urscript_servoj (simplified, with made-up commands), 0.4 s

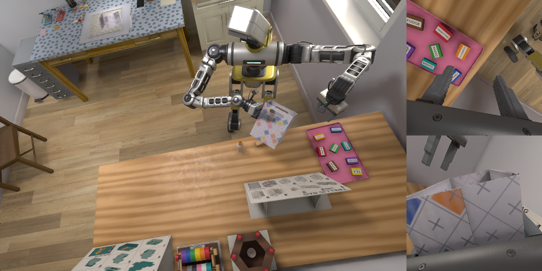R joints 66 27 -72 119 9 -25 19, 434 121 228, 45 89 7, 64 -37 67, 80. L joints 134 60 -110 94 -67 107 -18, 411 333 242, 0 0 -100, -79 -62 0, 60. Torso joints 335. Base. Camera 996 10 1178, -41 -21 -89, -16 97 -16
right: servoj([1.1490, 0.4716, -1.2556, 2.0695, 0.1569, -0.4379, 0.3285])
right: rq_move(69)
left: servoj([2.3313, 1.0451, -1.9136, 1.6400, -1.1729, 1.8700, -0.3123])
left: rq_move(116)
set_torso([0.335])
set_base([0.000, 0.000, 0.0000])

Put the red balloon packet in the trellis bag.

right: servoj([1.1488, 0.4721, -1.2545, 2.0751, 0.1553, -0.4418, 0.3283])
right: rq_move(74)
left: servoj([2.3347, 1.0488, -1.9126, 1.6455, -1.1720, 1.8726, -0.3091])
set_base([0.087, 0.004, 0.0769])
